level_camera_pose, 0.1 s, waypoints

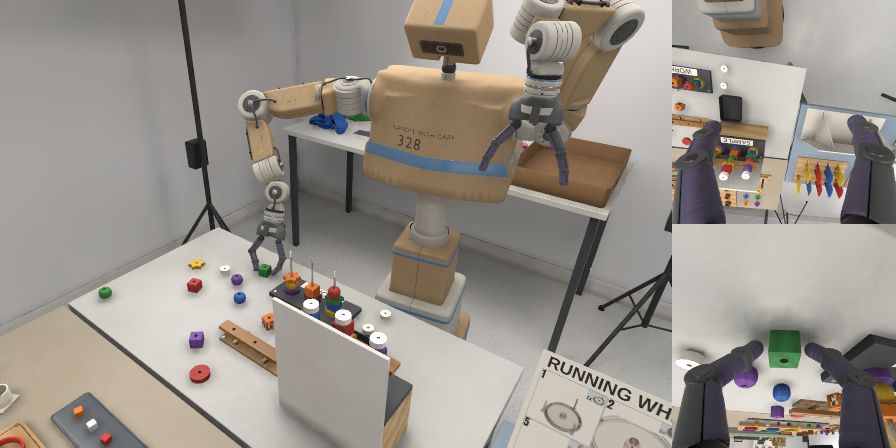R -205 810 1152, -16 90 -40, 93 0 -38, 42, tips 0 -29 146, 0 29 147. L 367 346 828, -1 100 -2, 90 0 -44, 126, tips 0 75 146, 0 -74 147. Base. Camera 1630, 1 49 87, 100 -1 0
R449702538484590460593500462042t500500500i500500500 L592586457499600498590500456126t500500500i500500500 B500500500

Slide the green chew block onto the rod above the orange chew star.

R449702538483590460592500462036t500503500i500497500 L592586457499600498590500455126 B500501500
